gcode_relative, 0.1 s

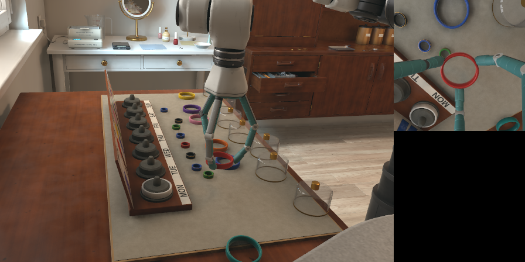R 580 -133 69, 0 0 -100, -2 100 0, 53, tips 0 -33 199, 29 16 199, -29 17 199. Base. Camera 1024 429 438, -52 -76 -40, -84 54 6

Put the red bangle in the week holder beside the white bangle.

G91 G1 X17.4 Y-12.4 Z4.6 A0.1 B0.1 C1.8 S38.9
